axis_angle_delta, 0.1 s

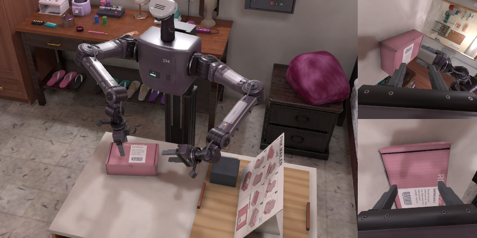R 512 0 115, -4 11 -99, -92 -40 -1, 86. L 537 243 178, 3 -92 -39, 35 -36 87, 48. Base. Camera 1705 836 1450, -70 -33 -63, -43 90 1

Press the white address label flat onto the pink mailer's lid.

right position: 1.3 -4.5 1.6; rotation: 0.88 0.47 0.00 5.4
left position: 0.0 -0.1 0.0
base: 0.0 0.0 0.0
